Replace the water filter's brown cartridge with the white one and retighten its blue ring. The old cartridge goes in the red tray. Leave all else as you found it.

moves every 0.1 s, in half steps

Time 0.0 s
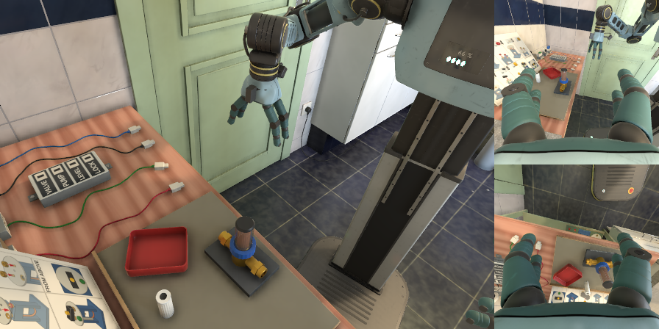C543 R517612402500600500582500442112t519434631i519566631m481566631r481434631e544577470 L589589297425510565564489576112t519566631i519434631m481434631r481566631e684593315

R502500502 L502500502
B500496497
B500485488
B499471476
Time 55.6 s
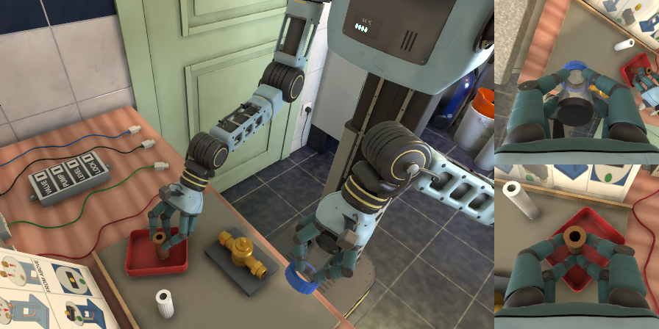C543 R467654349460573445419499559021t519480630i519517631m481505630r481495630e534603441 L537616314465591477413478545015t519514631i519483630m481481631r481517631e627594332

Li503512496m503514495r503487495
Li503512496m503515495r503487495
Li503512496m503515495r503487495
R500500502 Li503512495m503515495r503487495
R500504502 Li503512495m503515494r503487495
R500508502 Li503512495m503515494r503487495
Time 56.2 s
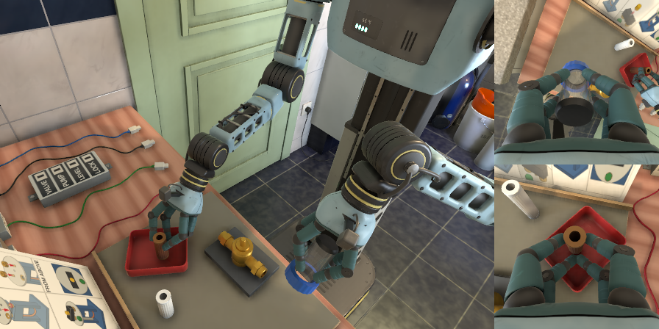C543 R467655349460573445419499559021t519480630i519517631m481505630r481495630e534603441 L537616314465591477413478545015t519514631i519483630m481481631r481517631e627594332

R502510502 Li503512496m503515495r503487495
R502510502 Li503512496m503514495r503487495
R502510502 Li503512496m503514495r503487495
R500510502 Li503512496m503515495r503487495
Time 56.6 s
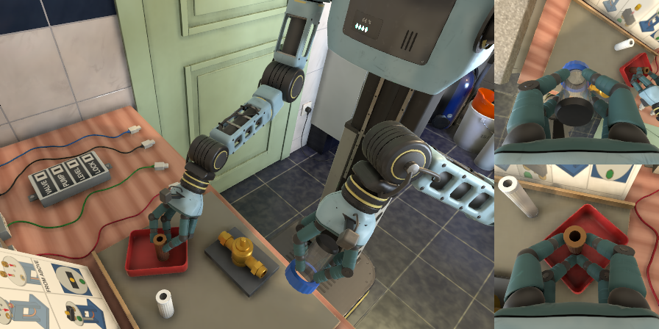C543 R467656349459573445419499559021t519480630i519517631m481505630r481495630e534603441 L537616315464591477413477545015t519514631i519483630m481481631r481517631e627594332

R500498502 Li503512496m503515495r503487495
Li503512495m503515495r503487495
Li503512495m503515494r503487495
Li503512495m503515494r503487495
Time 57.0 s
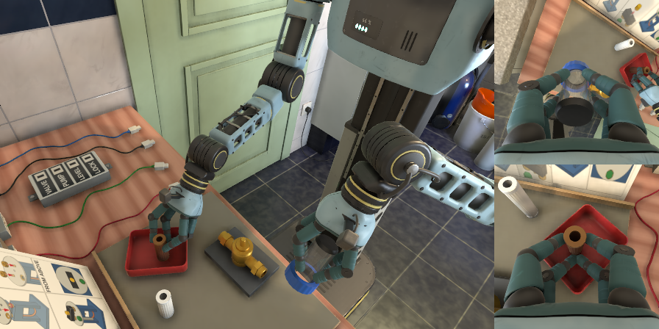C543 R467656349460573445419499559021t519480630i519517631m481505630r481495630e534603440 L537616314465591477413478545015t519515631i519483630m481481631r481517631e627594332

Li503512496m503515495r503487495
Li503512496m503515495r503487495
Rt500510497i500484494m500486493r500514493 Li503512496m503515495r503487495
Rt500501500i500498500m500499500r500501500 Li503512495m503515494r503487495
Rt500498500i500502500m500502500r500498500 Li503512495m503515494r503487495
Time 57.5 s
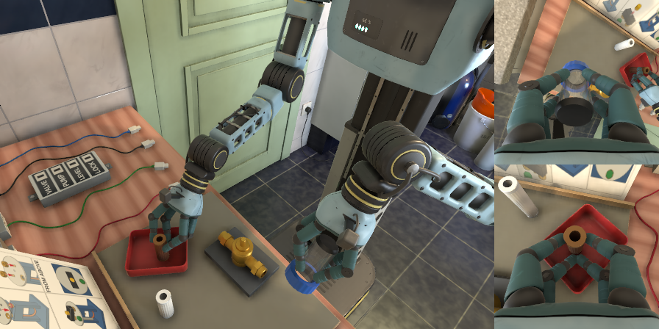C543 R467656349460573445419499559022t519479630i519518631m481506630r481494630e534603440 L537616315465591477413478545015t519514631i519483630m481481631r481517631e627594332

Rt500496500i500504500m500504500r500496500 Li503512495m503515494r503487495
R502492504t500491500i500509500m500513500r500487500 Li503512496m503515495r503487495
R502478504t500486500i500514499m500522500r500478500 Li503512496m503515495r503487495
R504458508t500492501i500509500 Li503512496m503515495r503487495
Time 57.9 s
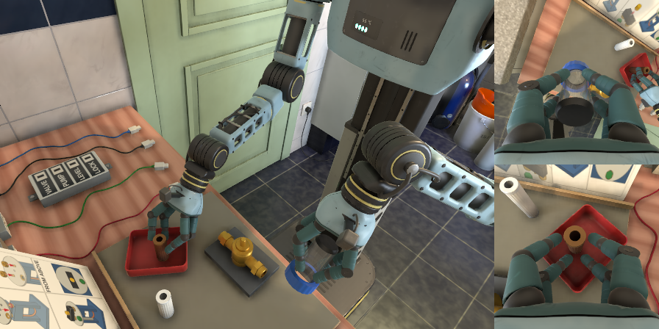C543 R467655349460573445419499559041t519470631i519526631m481518631r481482631e534603441 L537616314465591477413478545015t519515631i519483630m481481631r481517631e627594332

R507434510t500499500m500513500r500487500 Li503512496m503515495r503487495
R512422499498498500500t500503500 Li503512495m503515494r503487495
R517424475496494502500 Li503512495m503515494r503487495
R523446445494490502500 Li503512495m503515494r503487495
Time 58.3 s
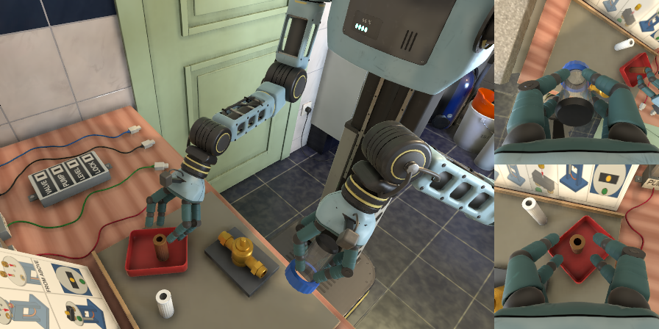C543 R469643349460573444418500558046t519468631i519531631m481530631r481470631e536603442 L537616315465591477413478545015t519515631i519483630m481481631r481517631e627594332

R527474414492484504500 Li503512496m503515495r503487495
R531498398492480506500 Li503512496m503515495r503487495
R531508396492482506500e465470448 Li503512496m503515495r503487495
R525510413492486504500r500499500e460470456 Li503512496m503515495r503487495
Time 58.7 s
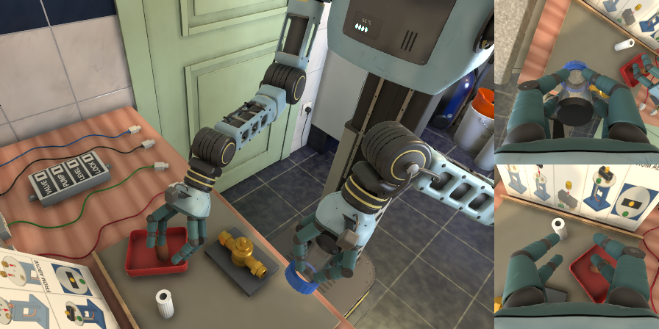C543 R474641332464569438413499550046t519469631i519531631m481530631r481470631e533600433 L537616314465591477413478545015t519514631i519483630m481481631r481517631e627594332

R519506437494490502500m500501500e466474466 Li503512495m503515494r503487495
R512504461 Li503512495m503515494r503487495
R507502482498496500500 Li503512495m503515494r503487495
R504500494 Li503512496m503515495r503487495
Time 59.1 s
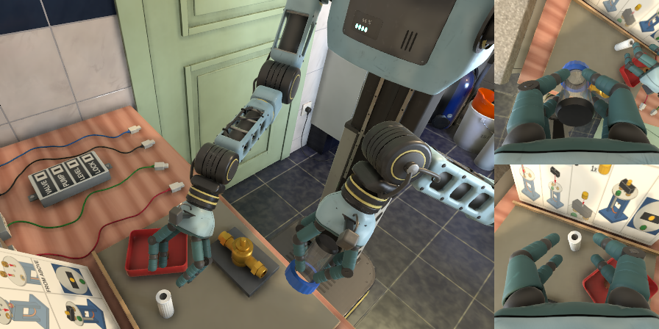C543 R477642323466568435411500546046t519469631i519531631m481531631r481469631e529596428 L537616314465591477413478545015t519515631i519483630m481481631r481517631e627594332

Li503512496m503515495r503487495
Li503512496m503515495r503487495
Li503512496m503515495r503487495
R500500502t500503500i500497500m500497500r500503500 Li503512496m503515495r503487495
R500510498t500505499i500493499m500493499r500507499 Li503512495m503515494r503487495
R498524494t500503500i500498500m500498500r500502500 Li503512495m503515494r503487495
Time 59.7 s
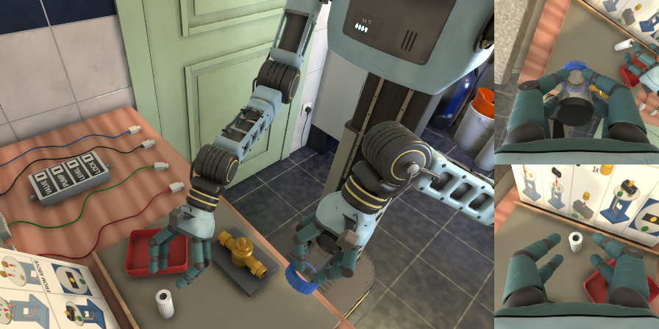C543 R477642323466567434411500545041t519471631i519528631m481528631r481472631e529596427 L537616314465591477413478545015t519514631i519483630m481481631r481517631e627594332

R493542490t500506499i500490498m500491498r500509498 Li503512495m503515494r503487495
R489556487t500499501i500501501m500501501r500499501 Li503512496m503515495r503487495
R489558485 Li503512496m503515495r503487495
R491554484 Li503512496m503515495r503487495
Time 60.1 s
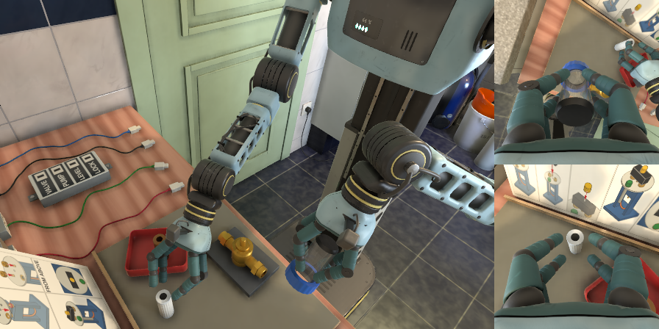C543 R475651320466567434411500545037t519473631i519526631m481526631r481474631e526591422 L537616314465591477413478545015t519515631i519483630m481481631r481517631e627594332

R493540490t500499500 Li503512496m503515495r503487495
R498524496i500501500 Li503512496m503515495r503487495
R500510500 Li503512496m503515495r503487495
Li503512496m503515495r503487495
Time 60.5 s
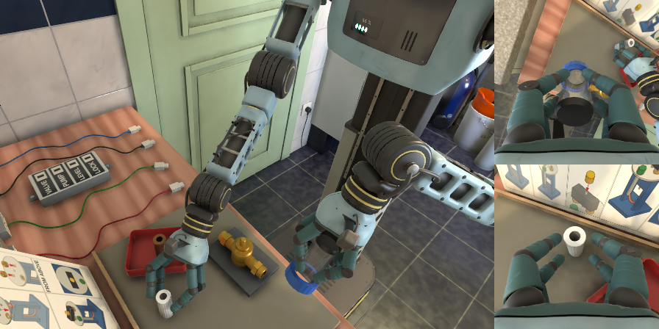C543 R474657318466567434411500545039t519472631i519527631m481527631r481473631e523585416 L537616314465591477413478545015t519514631i519483630m481481631r481517631e627594332

Li503512495m503515494r503487495
Li503512495m503515494r503487495
Li503512495m503515494r503487495
Li503512496m503515495r503487495
Li503512496m503515495r503487495
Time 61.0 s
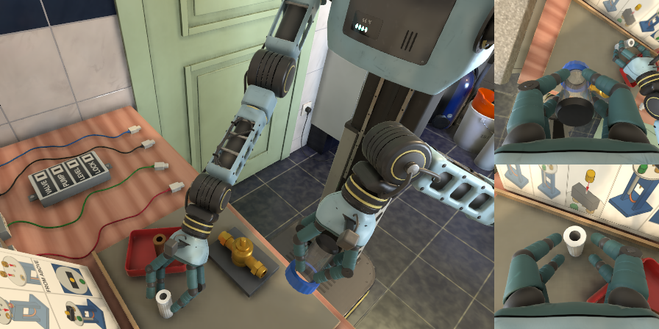C543 R474657318466567434411500545040t519472631i519528631m481528631r481473631e523584415 L537616314465591477413478545015t519515631i519483630m481481631r481517631e627594332

Li503512496m503515495r503487495
R502496506 Li503512496m503515495r503487495
Li503512496m503515495r503487495
R502496506 Li503512496m503515495r503487495
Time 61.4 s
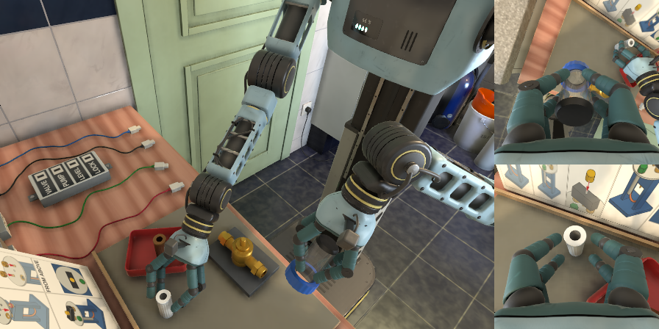C543 R474657318466567434411500545040t519472631i519528631m481528631r481473631e523585416 L537616314465591477413477545015t519514631i519483630m481481631r481517631e627594332

Li503512496m503515495r503487495
Li503512495m503515494r503487495
Li503512495m503515494r503487495
Li503512495m503515494r503487495
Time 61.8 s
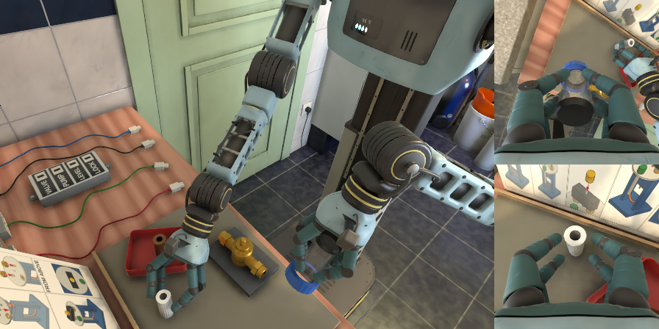C543 R474657318466567434411500545040t519472631i519528631m481528631r481473631e523585416 L537616314465591477413478545015t519515631i519483630m481481631r481517631e627594332

Rt500511500i500494500m500495500r500505500 Li503512496m503515495r503487495
R502498504498500500500 Li503512496m503515495r503487495
Rt500505500i500494500m500495500r500505500 Li503512496m503515495r503487495
Rt500503500i500494500m500494500r500506500 Li503512496m503515495r503487495
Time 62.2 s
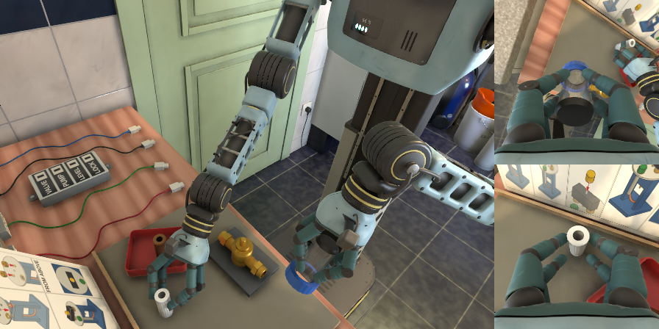C543 R474657318466567434411500545026t519481631i519523632m481523631r481477631e523585416 L537616314465591477413477545015t519514631i519483630m481481631r481517631e627594332

Rt500501500i500499500m500495500r500505500 Li503512496m503515495r503487495
Rt500505498i500493498m500494498r500506498 Li503512496m503515495r503487495
Rt500509497i500487495m500490496r500510496 Li503512496m503515495r503487495
Rt500510496i500484494m500488495r500512495 Li503512495m503515494r503487495
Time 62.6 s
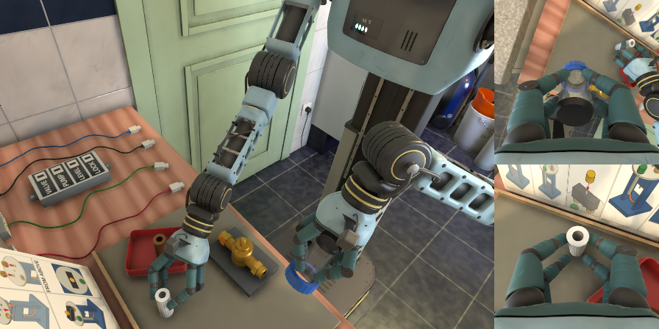C543 R474657318466567434411500545022t519482631i519521631m481516630r481484630e523585416 L537616314465591477413478545015t519514631i519483631m481481631r481517631e627594332

Rt500510497i500484494 Li503512495m503515494r503487495
Rt500511496i500483494m500493497r500507497 Li503512495m503515494r503487495
Rm500496499r500504499 Li503512496m503515495r503487495
Rt500511497m500498500r500502500 Li503512496m503515495r503487495
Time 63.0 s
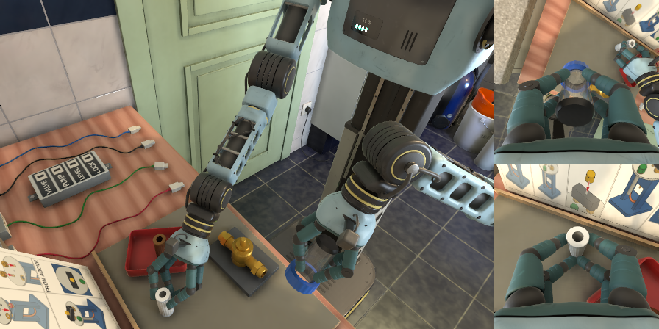C543 R474657318466567434411500545021t519483630i519520631m481507627r481493627e523585416 L537616314465591477413478545015t519515631i519483630m481481631r481517631e627594332

Rt500510497i500484495m500499500r500501500 Li503512496m503515495r503487495
Rt500509497i500485495m500501500r500499500 Li503512496m503515495r503487495
Rt500508498i500487496m500502501r500498501 Li503512496m503515495r503487495
Rt500506499i500489497m500504502r500496502 Li503512496m503515495r503487495
R500494504t500508498i500487496m500501501r500499501 Li503512495m503515494r503487495
R500482504t500517493i500474489m500488494r500512494 Li503512495m503515494r503487495
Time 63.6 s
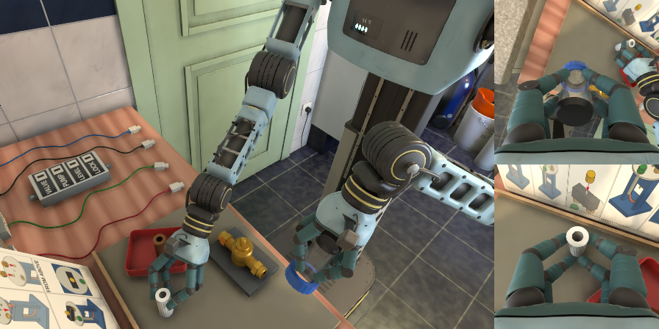C543 R474657318466567434411500545021t519483631i519520631m481510628r481490628e523586416 L537616314465591477413478545015t519514631i519483630m481481631r481517631e627594332

R500466504500498500500t500526487i500462478m500475484r500525484 Li503512495m503515494r503487494
R504440506500496500500t500529483i500457472m500473480r500527480 Li503512496m503515495r503487495
R511416511500494500500t500530483i500455470m500473480r500527480 Li503512496m503515495r503487495
R525398523500492500500 Li503512495m503515494r503487495
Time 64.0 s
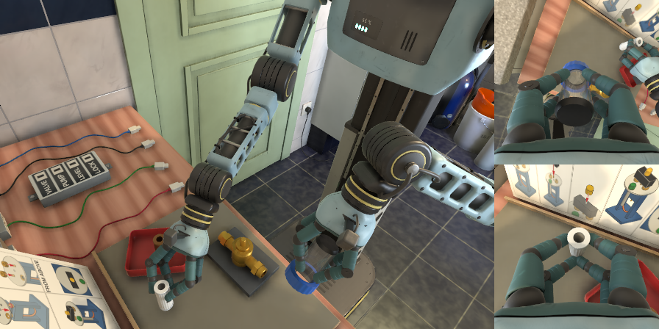C543 R475648319468567433410500544018t519485630i519520631m481505626r481495626e526591422 L537616314465591477413477545015t519514631i519483630m481481631r481517630e627594332

R540392536500490500500i500455469e525546561 Li503512495m503515494r503487495
R563406551500488500500e532548568 Li503512495m503515494r503487495
R580428564500488500500e540546576 Li503512495m503515494r503487495
R592456573500490500500 Li503512496m503515495r503487495
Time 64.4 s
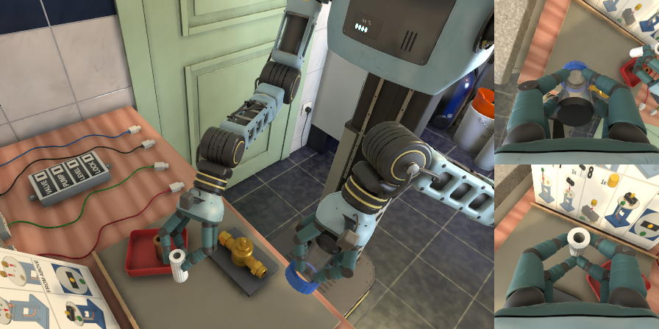C543 R484632326472567432408500538018t519485630i519520631m481505626r481495626e532600434 L537616314465591477413477545015t519515631i519483630m481481630r481517630e627594332

R598476579498490500500 Li503512496m503515495r503487495
R600492581500490500500 Li503512496m503515495r503487495
R600498581500492500500 Li503512495m503515494r503487495
R590504571500492500500 Li503512495m503515494r503487495
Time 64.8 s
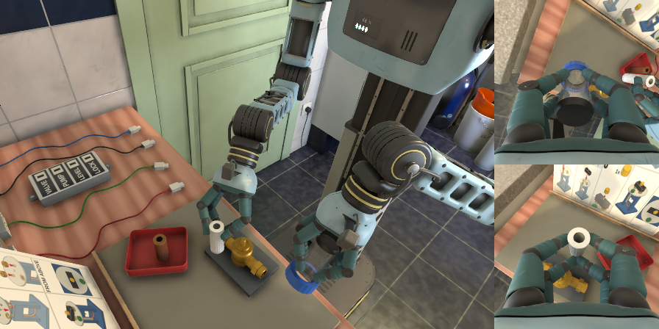C543 R500629340475567430406499533018t519485630i519520631m481505626r481495626e542605449 L537616314465591477413477545015t519514631i519483630m481481631r481517630e627594332

R575510562e542508570 Li503512495m503515494r503487495
R552516543500496500500 Li503512495m503515494r503487495
R533520526 Li503512496m503515495r503487495
R517516513500498498500 Li503512496m503515495r503487495
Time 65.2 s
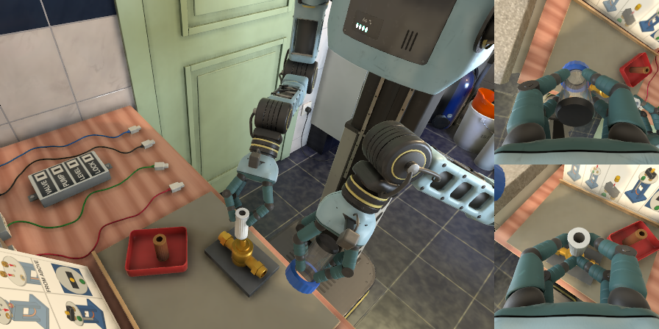C543 R511631348477567429405499531018t519485630i519520631m481505626r481495626e549607459 L537616315465591477413477545015t519515631i519483630m481481630r481517630e627594332

Li503512496m503515495r503487495
Li503512495m503515494r503487495
Li503512495m503515494r503487495
Li503512495m503515494r503487495
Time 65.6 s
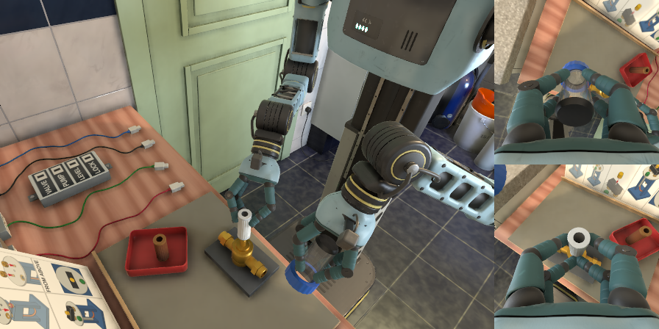C543 R512633349478567429405500530018t519485630i519520631m481505626r481495626e549607460 L537616314465591477413478545015t519515631i519483630m481481630r481517630e627594332

Li503512496m503515495r503487495
Li503512496m503515495r503487495
Rt500528485 Li503512496m503515495r503487495
R498500500 Li503512495m503515494r503487495
R498502500 Li503512495m503515494r503487495
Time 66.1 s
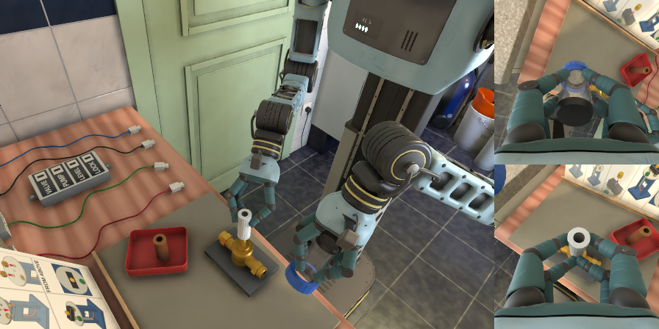C543 R511633349478567429405500530018t519485630i519520631m481505626r481495626e549607460 L537616314465591477413478545015t519514631i519483630m481481631r481517630e627594332

Li503512495m503515494r503487495
Li503512496m503515495r503487495
Li503512496m503515495r503487495
Li503512496m503515495r503487495
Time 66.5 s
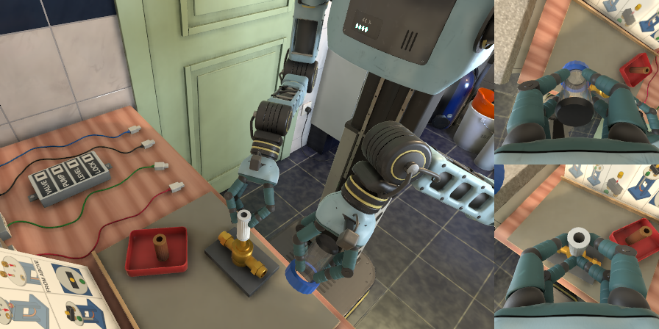C543 R511633349478567429405500530018t519485630i519520631m481505626r481495626e549607459 L537616314465591477413478545015t519514631i519483630m481481630r481517630e627594332

Li503512495m503515494r503487495
R502500502500500502500 Li503512495m503515494r503487495
R504502498502500506500 Li503512495m503515494r503487495
R504504496504500508500 Li503512496m503515495r503487495
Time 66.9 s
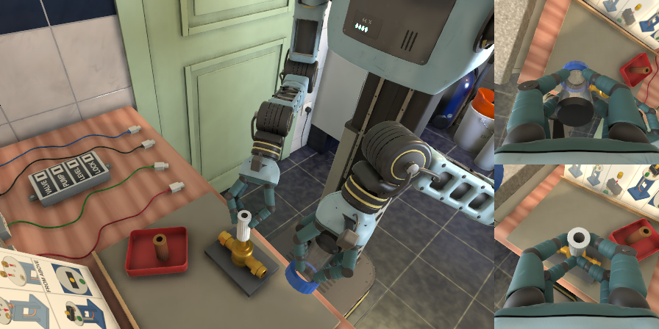C543 R511633348476567430405498530018t519485630i519520631m481505626r481495626e549607459 L537616315465591477413478545015t519515631i519483630m481481630r481517630e627594332

R504506496 Li503512496m503515495r503487495
R504508498502500504500 Li503512496m503515495r503487495
R502510500 Li503512495m503515494r503487495
R502512502 Li503512495m503515494r503487495
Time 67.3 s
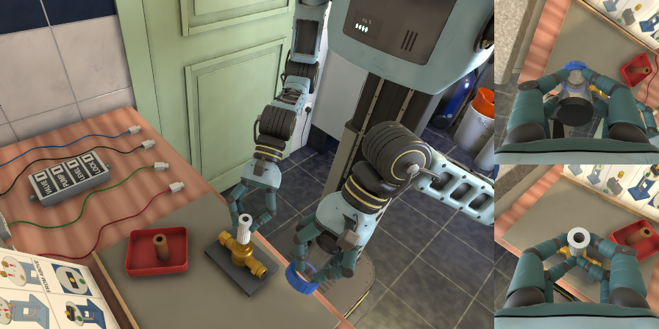C543 R512635348475568431405495530018t519485630i519520631m481505626r481495626e549606458 L537616314465591477413478545015t519514631i519483630m481481630r481517630e627594332

R500512502 Li503512495m503515494r503487495
R500512502 Li503512496m503515495r503487495
R500514502 Li503512496m503515495r503487495
R500516504 Li503512496m503515495r503487495
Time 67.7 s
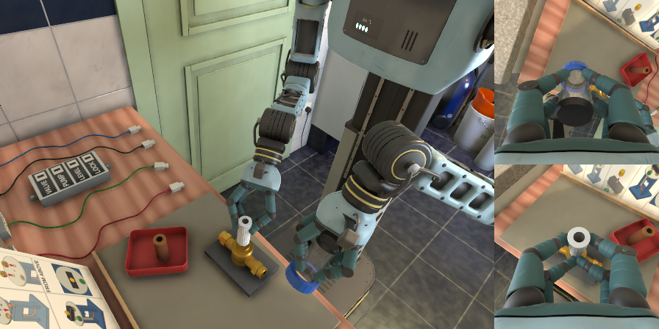C543 R512637347475567430405495530018t519485630i519520631m481505626r481495626e549606458 L537616315465591477413478545015t519514631i519483630m481481630r481517630e627594332

R500498502500500500500 Li503512495m503515494r503487495
Li503512495m503515494r503487495
Li503512495m503515494r503487495
R500496502 Li503512496m503515495r503487495
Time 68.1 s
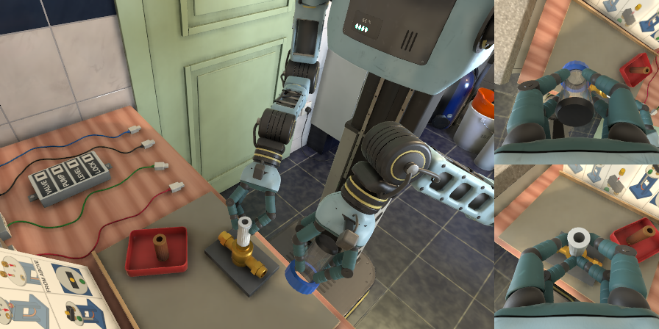C543 R512637347475568431405495530018t519485630i519520631m481505626r481495626e550606458 L537616314465591477413478545015t519515631i519483630m481481630r481517630e627594332

Li503512496m503515495r503487495
Ri500454468 Li503512496m503515495r503487495
R502496504500500500500 Li503512495m503515494r503487495
R502500504 Li503512495m503515494r503487495
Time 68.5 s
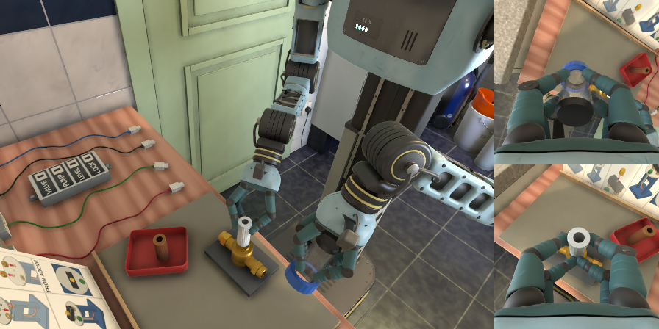C543 R512637347475568431405495530018t519485630i519519631m481505626r481495626e550606458 L537616314465591477413478545015t519514631i519483630m481481630r481517630e627594332

R500504504 Li503512495m503515494r503487495
R500510504 Li503512496m503515495r503487495
R500514504 Li503512496m503515495r503487495
R500518504 Li503512496m503515495r503487495
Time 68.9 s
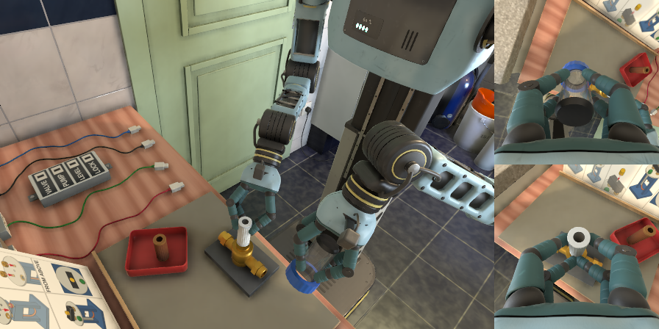C543 R512638348475567430405495530018t519485630i519519631m481505626r481495626e550606458 L537616315464591477413477545015t519514631i519483630m481481630r481517630e627594332

R500522502 Li503512495m503515494r503487495
R500522502 Li503512495m503515494r503487495
R500522502 Li503513495m503515494r503487495
R500520504 Li503512496m503515495r503487495
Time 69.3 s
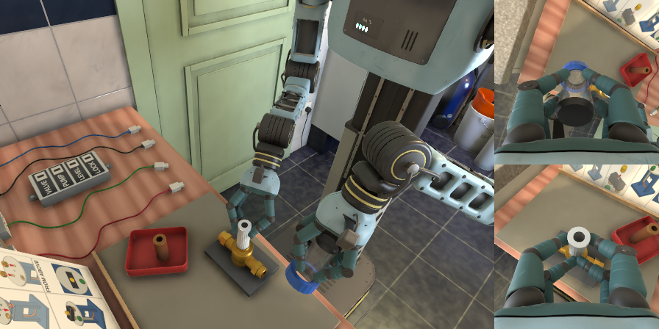C543 R512640347475567430405495530018t519485630i519519631m481505626r481495626e550606458 L537616314465591477413478545015t519515631i519483630m481481630r481517630e627594332

R502522504 Li503512496m503515495r503487495
R502522504 Li503512496m503515495r503487495
R500526504 Li503512495m503515494r503487495
R500526504t499529484i500455470 Li503513495m503515494r503487495
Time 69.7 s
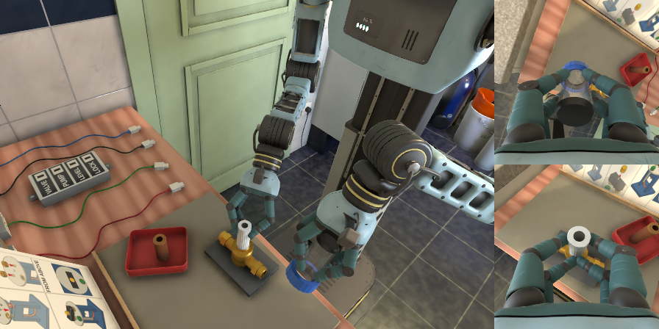C543 R512641347474566429405495530018t520485630i519519631m481505626r481495626e550606459 L537615315464591477414477545015t519515631i519483630m481481630r481517630e627594332

Li503513495m503515494r503487495
Li503512495m503515495r503487495
Li503512495m503515495r503487495
Li503512495m503515495r503487495
Li503512495m503515494r503487495
Rt499520491i500468484m500481489r500519489 Li503512495m503515494r503487495
Rt500505499i500492498m500495498r500505498 Li503512495m503515494r503487495
R500522502t500498500i500501500m500501500r500499500 Li503512496m503515495r503487495
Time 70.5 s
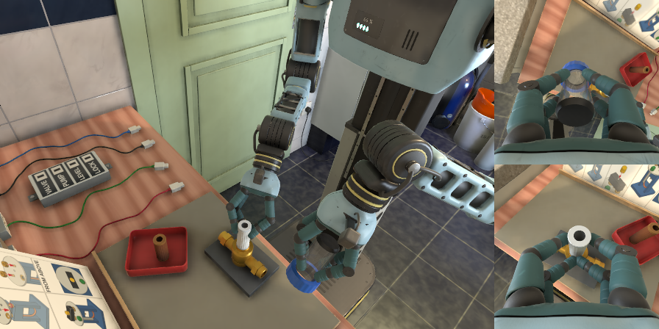C543 R512641348474566429405495530019t520485630i519521631m481505626r481494626e550606459 L537615315464591477414477545015t519515631i519483630m481481630r481517630e627594332

Rt500496500i500503500m500503500r500497500 Li503512496m503515495r503487495
R498508502t499493500i500505500m500509501r500491501 Li503512496m503515495r503487495
Rt499485500i500513499m500518503r500482503 Li503512495m503515494r503487495
R504492506t499487501i500508500m500520504r500481504 Li503512495m503515494r503487495
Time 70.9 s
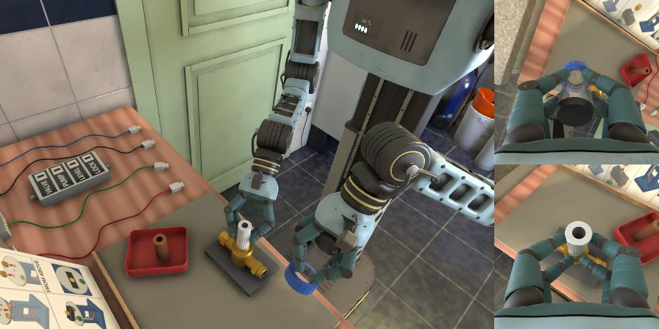C543 R511644347475568431405495530035t519476630i519527631m481514628r481486628e550607459 L537616314465591477413478545015t519514631i519483630m481481630r481517630e627594332

R504482508t499493501i500504500m500516503r500485503 Li503512495m503515494r503487495
R505464510r500491502 L498498506i503512496m503515495r503487495
R505440514r500495501 L489500515502500496500i503512496m503515495r503487495
R505424524 L476500529505500490500i503512496m503515495r503487495
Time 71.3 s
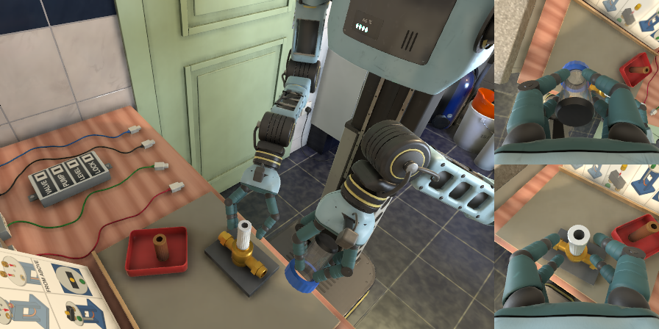C543 R512638349475568431405495530046t518469631i519531631m481529631r481471631e551606459 L536616315465591477413478545015t519514631i519483630m481481630r481517630e626594332

R502418540500500498500m500502500r500498500e497500524 L459502548511500483500i503512495m503515494r503487495
R495426562502500498500 L444500567515500477500i503512495m503515494r503487495
R485450589502500496500 L430500582517500473500i504513495m504516494r504487495
R476472607502502494500 L423498590518500469500i503512496m503515495r504487495
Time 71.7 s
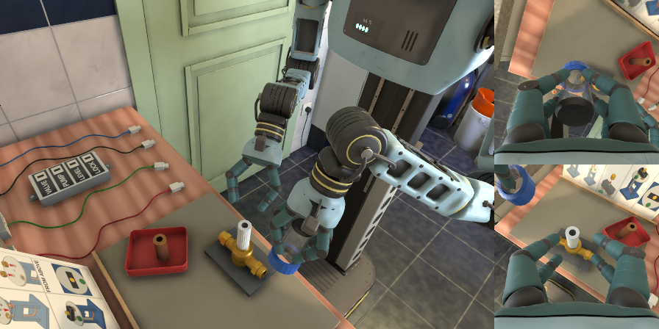C543 R511626358476568431405496530046t518469631i519531631m481531631r481469631e550606466 L528616325477596485411485543015t519515631i519483630m481481630r481517630e610594334

R470486620504502494500 L421498594518500469500t499491497i504514495m504516494r504486494
R470490622504502494500 L425500590518502471500t499490496i504516494m504518493r504484493e380464540
R472494612504502496500 L436506578517502475500t499488496i504518493m504520492r504482492e404464537
R477496595504502496500 L453512559513500481500i504518492m504521491r504482492e427468530
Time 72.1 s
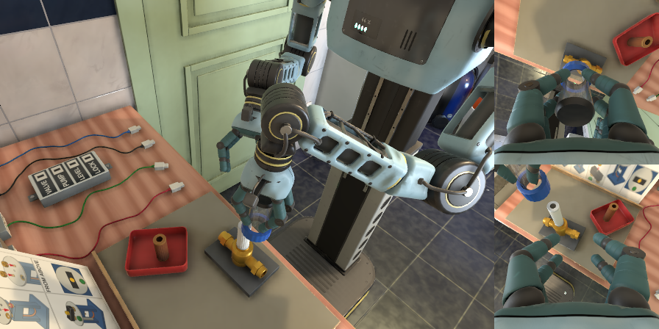C543 R506624378478570433405500531046t518469631i519531631m481531631r481469631e550603483 L514617340494600496409497542014t519514631i519484630m481481630r481517630e589589341

R484496571 L472518538509500487500i504518493m504520492r504482493
R491494549 L487520519i504517493m504520492r504482493
R497496526 L496514506i504517492m504520492r504482492
Lt499491497i504514495m504516494r504485494
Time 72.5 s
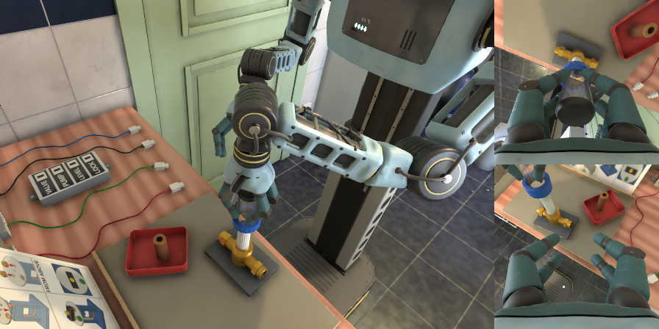C543 R503623388478571433405500532046t518469631i519531631m481531631r481469631e549599492 L510620345501600500409500542014t519514631i519484630m481482630r481517630e584587344

L502502500t499492497i504512496m504514495r504487495
Li504512496m504515495r504487495
Li504512495m504515495r504487495
Li504512495m504515495r504487495
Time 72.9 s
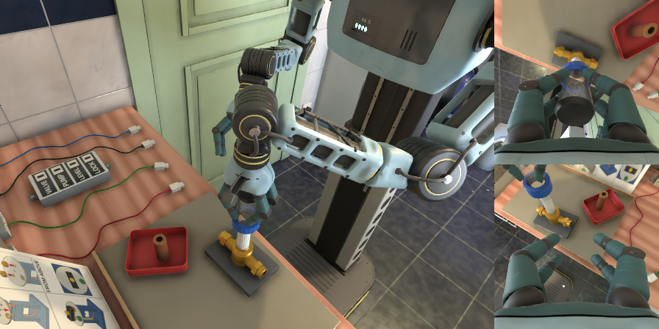C543 R503623388478571434405500532046t518469631i519531631m481531631r481469631e549599492 L510621345500600500409500542015t519514631i519483630m481481630r481517630e584587344

Li504512495m504515495r504487495
Li504512495m504515495r504487495
R504500500 L504498498i504512495m504515495r504487495
Li504512496m504515495r504487496
Li504512496m504515495r504487496
Li504512495m504515495r504487495
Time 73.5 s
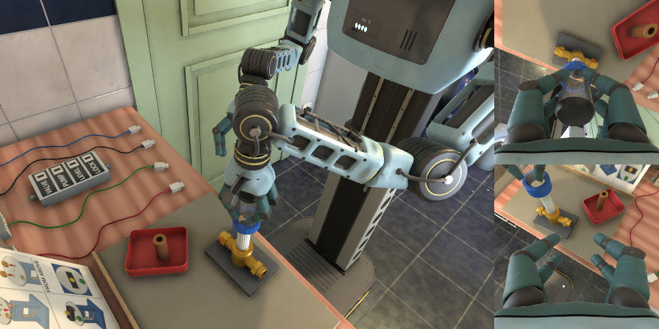C543 R503623388478571434405500532046t518469631i519531631m481531631r481469631e549599492 L510620344500600500409500542015t519514631i519483630m481481631r481517631e584587344

Li504512495m504515495r504487495
Li504512495m504515495r504487495
Li504512496m504515495r504487495
L502506500i504512496m504515495r504487495
L504518502i504512496m504515495r504487495
L504528502i504512496m504515495r504487495
